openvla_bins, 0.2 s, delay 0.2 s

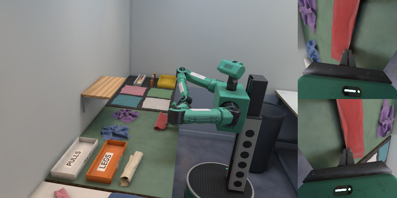R 168 142 2032, -66 64 39, -73 -67 -14, 2. L 140 198 1896, -66 64 40, 73 67 14, 2. Base. Camera 1754, 5 -92 -39

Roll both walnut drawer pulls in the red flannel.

128 128 128 128 128 128 8 128 128 128 128 128 128 8 128 128 128
